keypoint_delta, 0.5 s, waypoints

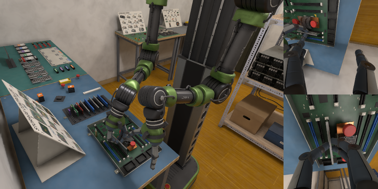R -64 654 556, 12 99 -7, 77 -5 63, 0, tips 0 -10 144, 12 7 146, -12 7 146. L 39 557 434, -27 96 11, 59 26 -77, 126, tips 0 75 146, 12 -74 147, -12 -74 147. Base. Camera 702, 4 57 82, 100 -7 0

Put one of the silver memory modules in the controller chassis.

R501508500503499503496500498t500513494i500486493m500490495 L500500500497499503502501496t500500500i500500500m500500500 B500500500
